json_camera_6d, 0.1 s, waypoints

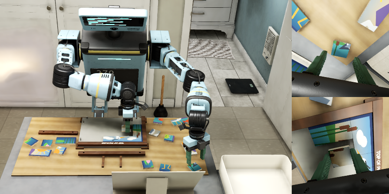R -91 148 1838, -4 85 53, 6 53 -84, 47. L 221 276 1648, 2 89 45, 87 -24 44, 63. Base. Camera 1173, 4 -84 -54
{"right": {"position": [-0.091, 0.148, 1.838], "rotation": [0.997, 0.002, 0.073, 0.061, 0.533, -0.844], "gripper": 0.047}, "left": {"position": [0.221, 0.276, 1.648], "rotation": [-0.497, -0.378, 0.781, 0.867, -0.239, 0.436], "gripper": 0.063}, "base": [0.000, 0.000, 0.000]}

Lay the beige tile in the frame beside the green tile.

{"right": {"position": [-0.087, 0.147, 1.841], "rotation": [0.998, 0.004, 0.069, 0.056, 0.533, -0.844], "gripper": 0.043}, "left": {"position": [0.221, 0.276, 1.648], "rotation": [-0.485, -0.376, 0.790, 0.874, -0.235, 0.425], "gripper": 0.063}, "base": [0.000, 0.000, 0.000]}
